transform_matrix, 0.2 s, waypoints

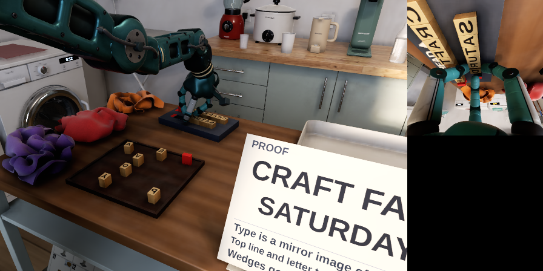R 715 53 43, 9 40 -91, -75 63 21, 21, tips 0 -21 152, 19 11 152, -12 7 150. Base. Camera 1 -355 406, 79 39 -47, 45 -89 2
matrix: -0.661 -0.745 0.090 0.715 -0.661 0.634 0.401 0.053 -0.356 0.205 -0.912 0.043; gripper: 0.021; thumb: 0.000 -0.021 0.152; index: 0.019 0.011 0.152; middle: -0.012 0.007 0.150
base: 0.000 0.000 0.000

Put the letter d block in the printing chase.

matrix: -0.660 -0.746 0.090 0.715 -0.661 0.634 0.401 0.054 -0.356 0.205 -0.912 0.044; gripper: 0.025; thumb: 0.000 -0.023 0.152; index: 0.020 0.012 0.152; middle: -0.015 0.009 0.150
